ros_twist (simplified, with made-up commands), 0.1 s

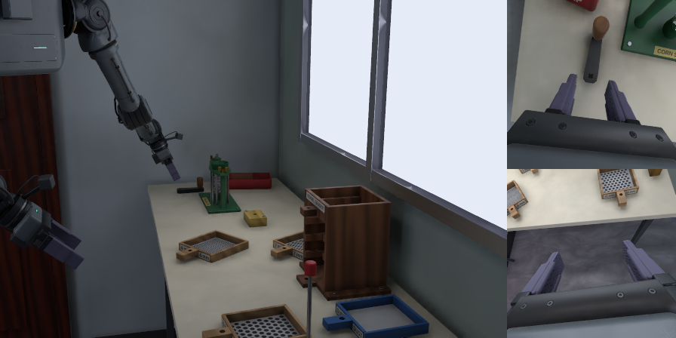R 503 -148 990, 39 63 -67, 85 -52 0, 94. L -141 740 874, 26 34 -90, 79 -61 0, 46. Base. Camera 1436 -737 1408, -61 76 -23, 78 62 0

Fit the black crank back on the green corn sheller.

right_twist: {linear: {x: 0.000, y: 0.000, z: 0.000}, angular: {x: 0.00, y: 0.00, z: 0.00}}
right_gripper: {position: 0.094}
left_twist: {linear: {x: 0.006, y: 0.009, z: -0.030}, angular: {x: 0.00, y: 0.00, z: 0.00}}
left_gripper: {position: 0.046}
cmd_vel: {linear: {x: 0.000, y: 0.000}, angular: {z: 0.00}}
